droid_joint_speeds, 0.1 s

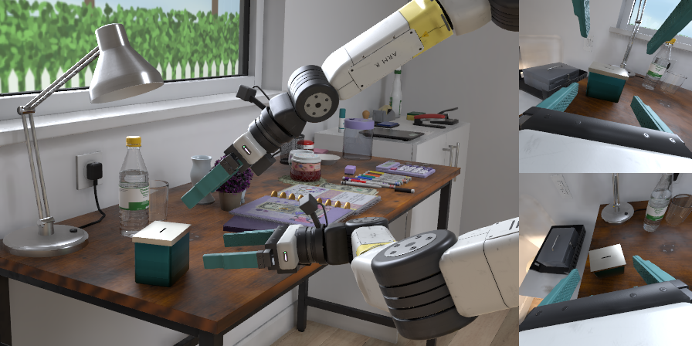R joints 2 57 16 73 124 -10 34, 900 -25 168, 69 21 -70, 29 -96 0, 110. L joints 15 114 80 73 163 80 -84, 865 -36 63, 94 29 -17, 29 -96 0, 110. Camera 242 908 453, 49 -84 -21, -86 -51 3

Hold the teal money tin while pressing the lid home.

[0.02, 0.03, 0.05, -0.06, 0.00, -0.05, -0.04, 0.00, -0.03, 0.00, 0.01, -0.03, 0.01, 0.00, 0.00, 0.00]
